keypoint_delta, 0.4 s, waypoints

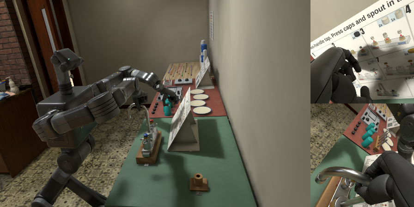R -143 472 1155, 2 100 9, 18 -9 98, 0, tips 15 39 123, 17 46 124, 7 46 60, -10 43 55, -22 42 51. L 46 545 1315, 0 100 0, -98 0 -21, 18, tips 17 -24 107, 17 -70 107, 6 -43 74, -10 -40 66, -21 -39 60. Base. Camera 747, -4 36 93, 99 11 0

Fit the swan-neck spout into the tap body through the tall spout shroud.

R502500500499500498499501498t505536481i508466477m500499503r500499500l500500500 L501501500496499500505499501t500500500i500500500m500500500r500500499l500500500 B500500500
